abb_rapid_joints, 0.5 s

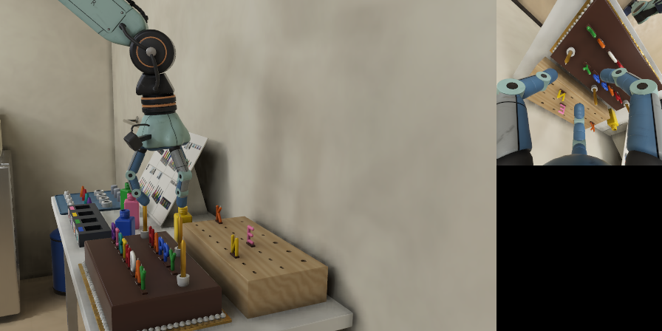R joints 16 7 118 5 45 -124, 402 -109 230, 9 1 -100, -24 97 -1, 68, tips 0 -43 147, 36 21 147, -36 21 146. Torso joints 315. Base. Camera 175 -924 433, 42 89 -17, 91 -42 2
MoveAbsJ [16.5,7.3,118.0,4.5,45.4,-123.6], vmax, fine, tool0;
g_MoveTo 68.1;
Set_thumb [0.0,-42.7,146.5];
Set_index [36.1,21.0,146.7];
Set_middle [-36.1,20.8,146.5];
Set_torso [315.1];
Set_base [0.0,0.0,0.0];

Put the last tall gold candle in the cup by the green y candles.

MoveAbsJ [7.5,-8.7,129.5,4.0,42.8,-79.0], vmax, fine, tool0;
g_MoveTo 70.2;
Set_thumb [0.0,-43.4,146.5];
Set_index [37.4,21.8,146.6];
Set_middle [-37.3,21.6,146.4];
Set_base [0.0,-0.1,0.0];
